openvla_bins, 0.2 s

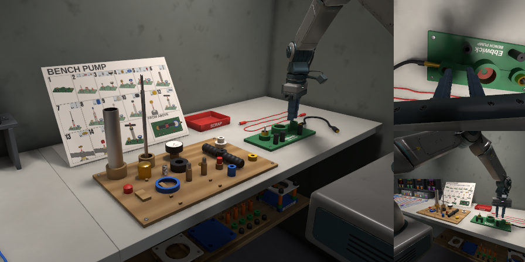R 342 -54 1097, 0 94 34, -60 27 -75, 25. Base. Camera 386, 0 -94 -34

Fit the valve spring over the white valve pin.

109 137 98 128 109 121 59 128 128 128
